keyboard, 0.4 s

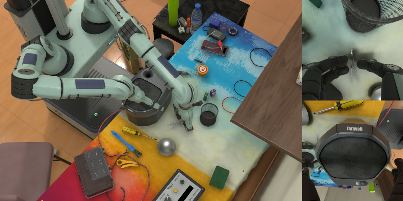R -111 1515 812, 25 91 34, -81 0 59, 152, tips 0 -118 157, 15 119 160, -15 119 160. L 86 1647 741, 0 100 0, 36 0 -93, 20, tips 0 22 158, 15 -20 160, -15 -20 160. Camera 2341, -4 89 46, 100 4 0

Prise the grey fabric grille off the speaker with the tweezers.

L> f6
